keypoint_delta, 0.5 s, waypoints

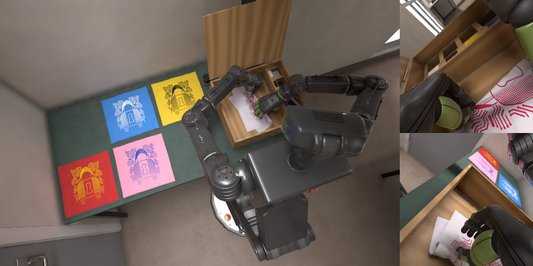R 275 1118 472, -1 100 0, -93 0 -37, 26, tips 15 26 125, 21 67 126, 4 68 126, -13 68 122, -28 70 109. L 238 1166 626, 0 100 0, -94 0 -33, 0, tips 15 -40 122, 22 -49 125, 3 -44 124, -12 -47 122, -28 -49 110. Base. Camera 1194, -3 95 32, 100 3 0

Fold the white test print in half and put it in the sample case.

R461486465498499500506501504t500500500i500500500m500500500r500500500l500499501 L500500500502500499502500499t504471485i497515492m502506496l500499500 B500500500
